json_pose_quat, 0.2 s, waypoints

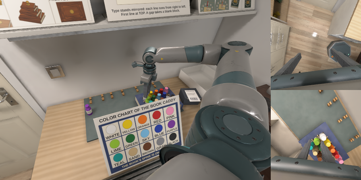R 457 -509 158, 0 1 -100, 34 -94 -1, 40. L 435 545 333, 0 0 -100, 0 -100 0, 128. Base. Head -45 42. Camera 112 -60 693, 52 -53 -67, -71 -71 0
{"right": {"position": [0.457, -0.509, 0.158], "rotation": [0.003, -0.985, -0.174, -0.003], "gripper": 0.040}, "left": {"position": [0.435, 0.545, 0.333], "rotation": [0.000, 1.000, 0.000, -0.001], "gripper": 0.128}, "base": [0.000, 0.000, 0.000], "head": [-0.786, 0.732]}

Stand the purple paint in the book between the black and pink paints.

{"right": {"position": [0.492, -0.464, 0.168], "rotation": [0.003, -0.985, -0.174, -0.001]}, "left": {"position": [0.435, 0.545, 0.332]}}
